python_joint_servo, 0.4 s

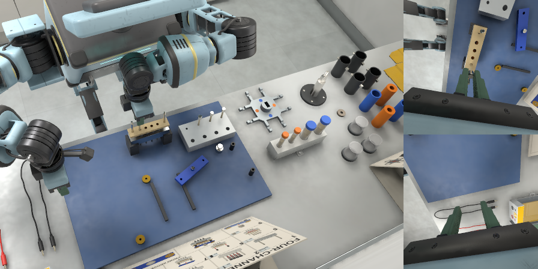R joints 148 58 -95 105 107 -102 -36, 485 -315 181, 0 0 -100, 100 -9 0, 42. L joints 148 6 -89 100 -65 89 0, 386 -54 173, 0 0 -100, 100 -9 0, 12. Torso joints 300. Base. Camera 943 -278 1066, -41 34 -85, 50 86 11
right.servo_j([2.590, 1.015, -1.650, 1.838, 1.864, -1.782, -0.633])
right.gripper.move(0.042)
left.servo_j([2.589, 0.099, -1.549, 1.752, -1.141, 1.554, -0.003])
left.gripper.move(0.012)
torso.move(0.300)
base.move(0.000, 0.000, 0.000)

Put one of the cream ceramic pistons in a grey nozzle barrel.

left.servo_j([2.534, 0.093, -1.600, 1.795, -1.208, 1.500, 0.024])
left.gripper.move(0.008)
